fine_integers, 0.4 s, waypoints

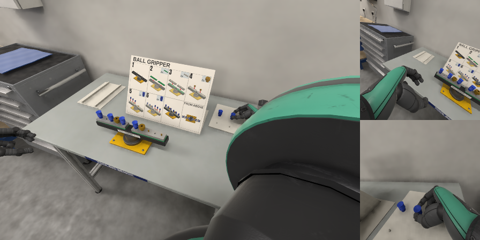R 316 -663 38, 69 34 -64, 49 -87 6, 6, tips 15 32 124, 15 61 125, 7 44 69, -10 41 62, -21 40 56. L 588 93 183, -15 -75 -64, -98 20 0, 40, tips 15 -19 124, 24 -75 125, 7 -74 125, -10 -40 66, -22 -39 59. Base. Head -42 43. Camera 73 -56 566, 52 -49 -70, -67 -74 2
31552,-66346,3758,-26121,-7311,-12420,583,1503,3156,12422,1539,6125,12526,671,4354,6938,-1011,4061,6198,-2102,4045,5575,58782,9309,18328,15044,-18351,6999,4016,1485,-1926,12412,2411,-7467,12541,670,-7416,12496,-964,-4025,6613,-2153,-3932,5932,0,0,0,-7330,7514

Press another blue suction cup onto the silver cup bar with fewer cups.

31567,-66361,4470,-26120,-7312,-12422,0,1682,4927,11852,1828,4496,11953,675,4357,6507,-1007,4148,5798,-2132,4118,5287,58805,9327,18308,15044,-18350,6998,4038,1506,-1970,12415,2411,-7439,12542,672,-7385,12499,-964,-4024,6620,-2138,-3934,5941,-5,-4,1,-7301,7504
